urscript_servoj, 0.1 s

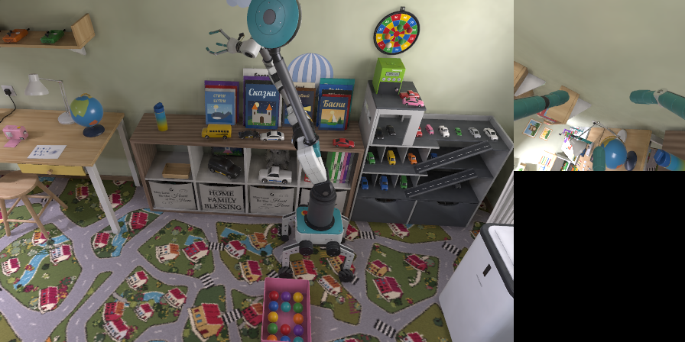R joints 160 55 -71 89 -139 98 38, 684 -459 1377, 82 -57 -11, -9 6 -99, 82, tips 0 -47 199, 41 24 200, -41 23 200. Torso joints 90. Base. Camera 319 1581 2213, 4 -75 -66, -100 -5 0
servoj([2.7945, 0.9544, -1.2429, 1.5567, -2.4205, 1.7158, 0.6582])
rq_move(136)
set_thumb([0.000, -0.047, 0.199])
set_index([0.041, 0.024, 0.200])
set_middle([-0.041, 0.023, 0.200])
set_torso([0.090])
set_base([0.000, 0.000, 0.0000])

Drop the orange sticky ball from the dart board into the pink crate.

servoj([2.7944, 0.9531, -1.2430, 1.5561, -2.4207, 1.7159, 0.6586])
set_middle([-0.042, 0.024, 0.200])
set_base([-0.056, 0.000, 0.0137])
